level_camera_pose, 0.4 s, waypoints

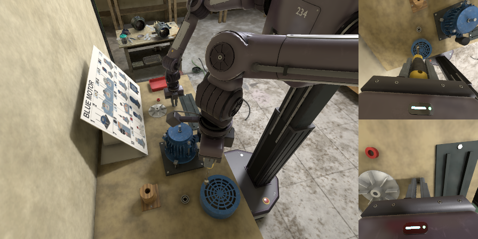R -54 806 839, 0 100 0, 97 0 24, 9. L 66 434 251, 1 100 1, 20 -1 98, 33. Base. Camera 821, -2 75 66, 100 3 0
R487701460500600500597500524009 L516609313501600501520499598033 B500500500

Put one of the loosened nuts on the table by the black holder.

R487702460499600500597501523021 L516609313501600501520499598000
